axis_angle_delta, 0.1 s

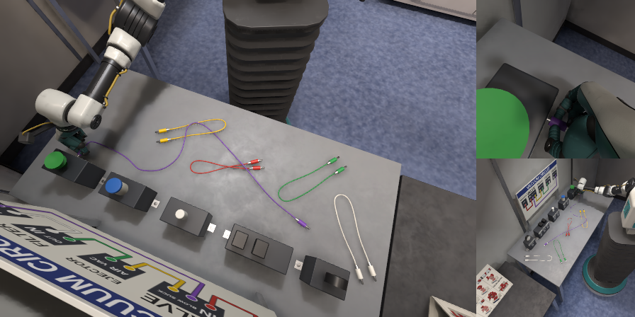R 418 -658 28, 39 19 -90, -39 -85 -35, 1, tips 18 35 105, 19 57 108, 7 45 63, -10 43 57, -22 42 51. Base. Camera 715 -150 718, -35 2 -94, 5 100 0

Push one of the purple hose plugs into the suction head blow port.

position: 0.9 -0.1 0.2; rotation: -0.47 -0.51 0.72 0.2; gripper: 0.0; thumb: 0.4 2.3 -1.5; index: 0.6 -2.4 -1.8; middle: 0.0 0.0 -0.1; ring: 0.0 0.0 -0.1; little: 0.0 0.0 0.0
base: 0.0 0.0 0.0
